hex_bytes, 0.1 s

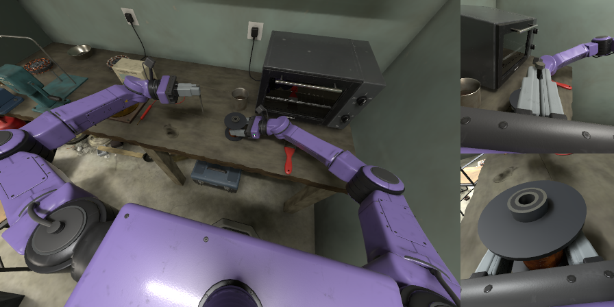R 23 555 470, -89 34 31, 33 0 94, 61. L -119 354 468, 100 2 1, 1 0 -100, 5. Camera 1338, 0 86 51, 100 0 0

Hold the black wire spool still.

80080080080080080075D7F780289B800800800FFF
